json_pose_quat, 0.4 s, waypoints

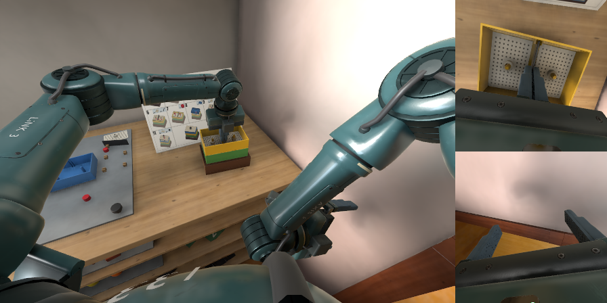R 352 -170 93, 48 -82 -33, 38 -15 91, 110. L 582 164 113, 22 13 -97, 51 -86 0, 1. Base. Camera 110 22 488, 72 19 -67, 26 -97 0
{"right": {"position": [0.352, -0.170, 0.093], "rotation": [0.575, 0.753, 0.311, 0.079], "gripper": 0.110}, "left": {"position": [0.582, 0.164, 0.113], "rotation": [0.033, -0.956, -0.265, -0.124], "gripper": 0.001}, "base": [0.000, 0.000, 0.000]}

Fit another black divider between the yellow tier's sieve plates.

{"left": {"position": [0.582, 0.164, 0.111], "rotation": [0.033, -0.956, -0.264, -0.124], "gripper": 0.015}}
